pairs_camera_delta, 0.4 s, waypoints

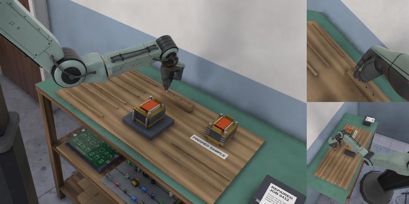R 61 -73 1229, -8 80 59, 44 -51 74, 0, tips 19 45 148, 22 70 149, 8 53 77, -13 51 69. Base. Camera 744, 9 -80 -59

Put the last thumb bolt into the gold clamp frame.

position x=-11 y=-28 z=-50 rotation rx=+0.0 ry=-0.1 rz=+0.0 thumb thumb_x=+2 thumb_y=+18 thumb_z=-7 index index_x=+3 index_y=-17 index_z=-7 middle middle_x=+0 middle_y=+0 middle_z=-1 ring ring_x=+0 ring_y=+0 ring_z=-1
